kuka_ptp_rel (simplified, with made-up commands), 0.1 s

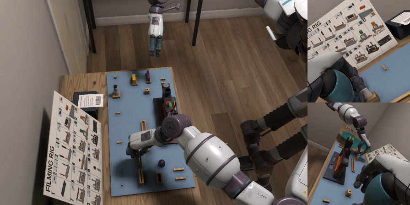R joints 125 74 -97 106 129 -53 -54, 665 -295 185, 6 20 -98, 28 94 21, 35, tips 21 30 153, 34 86 154, 9 86 155. L joints 98 50 -74 110 40 -70 62, 798 185 79, 10 0 -100, -100 1 -10, 0, tips 22 -49 153, 34 -67 154, 9 -67 155. Torso joints 404. Base. Camera 828 760 1167, -9 -60 -79, -99 13 1

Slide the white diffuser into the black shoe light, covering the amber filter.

L: PTP_REL {A1 0.31, A2 0.03, A3 0.27, A4 0.17, A5 0.41, A6 -0.41, A7 -0.20}
